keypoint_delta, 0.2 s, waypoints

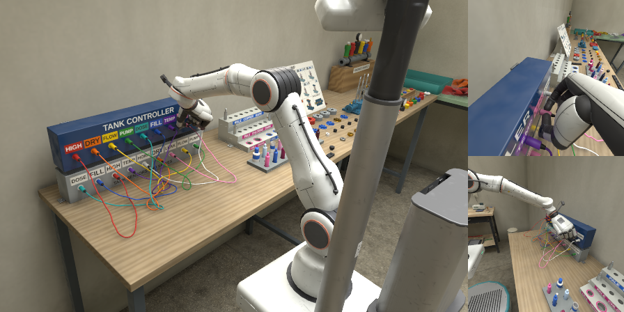R -166 583 1356, -38 86 34, 68 1 73, 0, tips 22 53 154, 26 80 157, 9 64 89, -14 61 80, -31 59 73. Base. Camera 746, 3 46 89, 100 -6 0

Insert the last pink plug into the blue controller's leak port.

R495498502500501499500500500t507522488i505477486m500500500r499500499l501499500 B500500500
